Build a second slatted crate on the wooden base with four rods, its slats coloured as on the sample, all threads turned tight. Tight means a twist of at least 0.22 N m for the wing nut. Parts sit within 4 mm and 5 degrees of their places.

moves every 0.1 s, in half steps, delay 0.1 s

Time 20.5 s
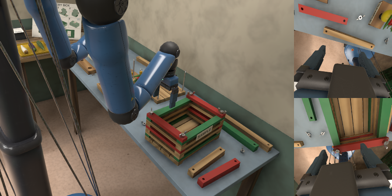C534 R525654479500600500564500424094e485621415 L451660571500600500564500423094e416620502

hold
B501502499
B505508495
B511516489
B517523484
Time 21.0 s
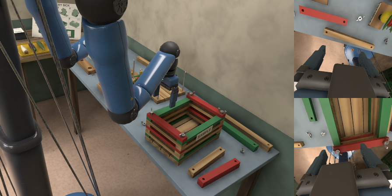C534 R525654480500600501564500423094e485621416 L452659572500600500563500423094e416620503

B522530479
B526536475
B529541472
B532545469
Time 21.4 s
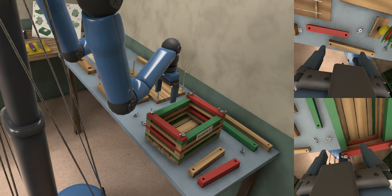C534 R528654491500600500558500419094e483621428 L461660588500600500558500419094e420620519

B534548467
B536549465
B537550465
B536549465
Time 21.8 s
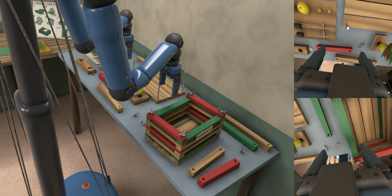C534 R532654507500600500549500413094e482621448 L477660610500600500549500413094e428620545

B535548466
B533546468
B530542471
B526537474
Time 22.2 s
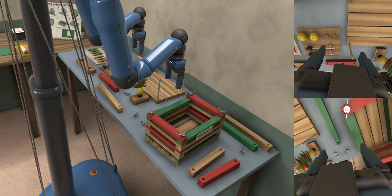C534 R539654522500600500540500408094e483621469 L495660631500600500540500408094e440620571

B522531478
B517525483
B512518488
B507510493
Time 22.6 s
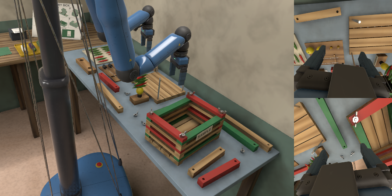C534 R544654530500600500534500406094e484621482 L506660642500600500534500406094e449620587

hold
hold
hold
hold
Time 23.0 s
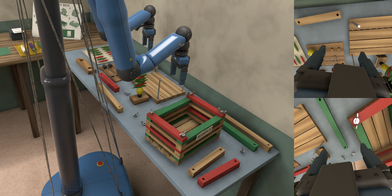C534 R545654531500600500533500406094e485621484 L508660642500600500533500406094e450620590

hold
hold
R499502492500504500500 L506506490
R499506473500508500500 L512508471500498500460
